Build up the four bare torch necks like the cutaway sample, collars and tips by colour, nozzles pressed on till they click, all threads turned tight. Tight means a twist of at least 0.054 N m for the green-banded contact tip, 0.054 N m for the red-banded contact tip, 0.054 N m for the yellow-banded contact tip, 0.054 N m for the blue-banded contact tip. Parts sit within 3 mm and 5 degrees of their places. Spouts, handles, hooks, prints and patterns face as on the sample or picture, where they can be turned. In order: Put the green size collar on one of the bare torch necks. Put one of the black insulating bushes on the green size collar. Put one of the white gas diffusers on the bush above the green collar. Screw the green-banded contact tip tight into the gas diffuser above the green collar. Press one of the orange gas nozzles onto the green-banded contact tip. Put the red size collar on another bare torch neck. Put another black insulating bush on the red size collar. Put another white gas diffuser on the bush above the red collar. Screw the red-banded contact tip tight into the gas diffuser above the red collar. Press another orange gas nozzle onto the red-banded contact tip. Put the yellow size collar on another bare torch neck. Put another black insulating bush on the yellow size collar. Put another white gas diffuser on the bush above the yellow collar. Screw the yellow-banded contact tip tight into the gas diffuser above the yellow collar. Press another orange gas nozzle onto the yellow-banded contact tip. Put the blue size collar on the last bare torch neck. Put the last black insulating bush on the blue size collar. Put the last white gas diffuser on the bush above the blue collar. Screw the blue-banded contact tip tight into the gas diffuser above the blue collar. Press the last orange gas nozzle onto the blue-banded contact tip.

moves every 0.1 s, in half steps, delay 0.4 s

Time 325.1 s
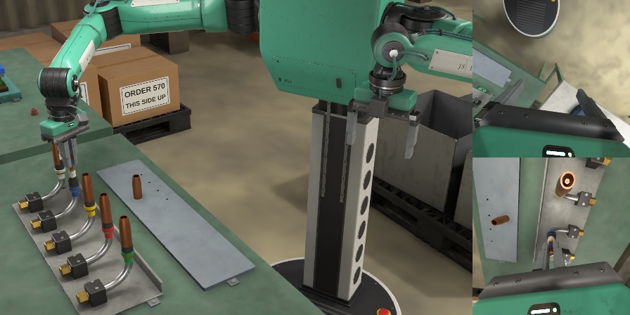C528 R391687579499600500434499425008e403619671 L568646519500600501585500447110e660609512

R502502502498608500500
R502504502498608500500
R502504502500608500500
R502504502500608500500
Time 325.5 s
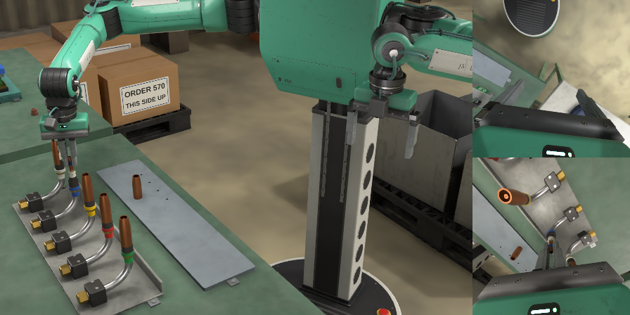C528 R391687579499600500400499495008e403619671 L568646519500600501585500447110e660609512

R502504502500610500500e500498498
R502504502498610500500
R502504502500608500500
R502504502500608498500
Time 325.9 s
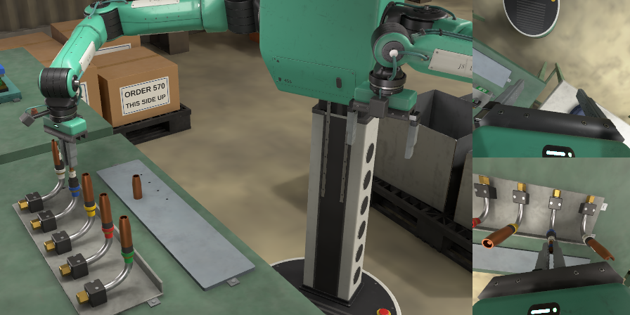C528 R391687579499600500427500568008e403620671 L568646519500600501585500447110e660609512

R502504502498608500500
R502504502500610500500
R502504502500610498500
R502504502500606500500e501502494
